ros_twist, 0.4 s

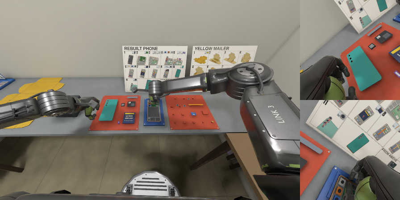R 550 0 10, 2 0 -100, 100 -1 2, 5, tips 17 31 106, 19 59 108, 6 44 70, -10 41 62, -22 40 56. L 402 290 62, 0 0 -100, -100 -4 0, 13, tips 17 -27 107, 17 -67 108, 6 -43 74, -10 -40 66, -21 -39 60. Base. Camera 102 4 487, 69 2 -73, 3 -100 0

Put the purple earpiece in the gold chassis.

right_twist: {linear: {x: 0.000, y: 0.000, z: 0.019}, angular: {x: 0.00, y: 0.00, z: 0.00}}
right_gripper: {position: 0.004}
right_thumb: {thumb_x: 0.000, thumb_y: 0.000, thumb_z: 0.000}
right_index: {index_x: 0.000, index_y: 0.000, index_z: 0.000}
right_middle: {middle_x: 0.000, middle_y: 0.000, middle_z: 0.004}
right_ring: {ring_x: 0.000, ring_y: 0.000, ring_z: 0.003}
right_little: {little_x: 0.000, little_y: 0.000, little_z: 0.005}
left_twist: {linear: {x: 0.000, y: 0.000, z: 0.000}, angular: {x: 0.00, y: 0.00, z: 0.00}}
left_gripper: {position: 0.014}
left_thumb: {thumb_x: 0.000, thumb_y: 0.000, thumb_z: 0.000}
left_index: {index_x: 0.000, index_y: 0.000, index_z: 0.000}
left_middle: {middle_x: 0.000, middle_y: 0.000, middle_z: 0.000}
left_ring: {ring_x: 0.000, ring_y: 0.000, ring_z: 0.000}
left_little: {little_x: 0.000, little_y: 0.000, little_z: 0.000}
cmd_vel: {linear: {x: 0.000, y: 0.000}, angular: {z: 0.000}}
